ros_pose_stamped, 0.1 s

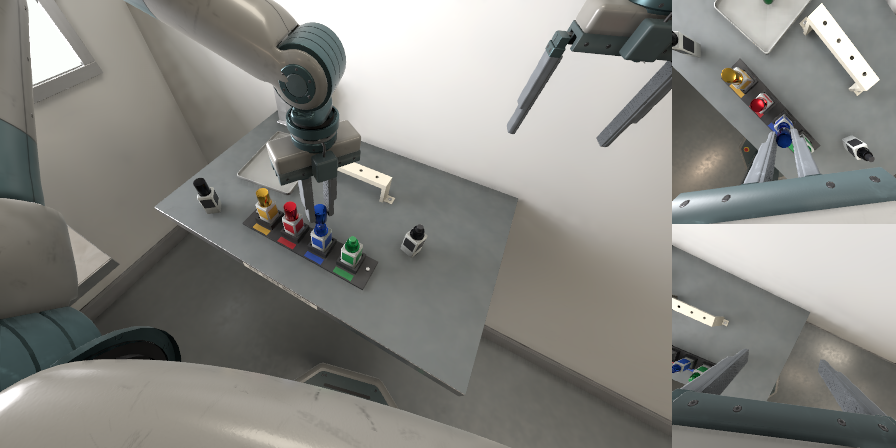R 584 -243 268, 0 0 -100, 0 -100 0, 128. L 427 126 134, 0 0 -100, 63 -77 0, 27. Base. Camera 126 17 537, 56 14 -81, 25 -97 0
right_pose: {position: {x: 0.5837, y: -0.2426, z: 0.2679}, orientation: {x: 1.000, y: -0.001, z: -0.001, w: 0.000}}
right_gripper: {position: 0.1280}
left_pose: {position: {x: 0.4269, y: 0.1258, z: 0.1336}, orientation: {x: -0.942, y: -0.336, z: -0.001, w: 0.002}}
left_gripper: {position: 0.0266}
base: {forward: 0.0000, left: 0.0000, turn_left: 0.000}

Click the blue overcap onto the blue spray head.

right_pose: {position: {x: 0.5833, y: -0.2425, z: 0.2683}, orientation: {x: 1.000, y: -0.001, z: -0.001, w: 0.001}}
left_pose: {position: {x: 0.4266, y: 0.1257, z: 0.1318}, orientation: {x: -0.942, y: -0.336, z: 0.000, w: 0.002}}
left_gripper: {position: 0.0006}
base: {forward: 0.0000, left: 0.0001, turn_left: 0.000}
